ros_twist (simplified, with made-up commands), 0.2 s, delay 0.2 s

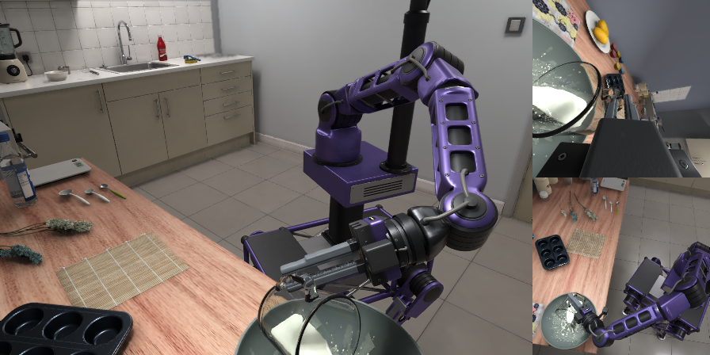R 422 547 213, 93 -23 -28, 16 -45 88, 11. Camera 579 891 542, -31 -85 -43, -94 35 -3

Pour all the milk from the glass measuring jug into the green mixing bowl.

twist: {linear: {x: -0.008, y: 0.026, z: 0.012}, angular: {x: -0.27, y: -0.09, z: 0.01}}
gripper: {position: 0.000}
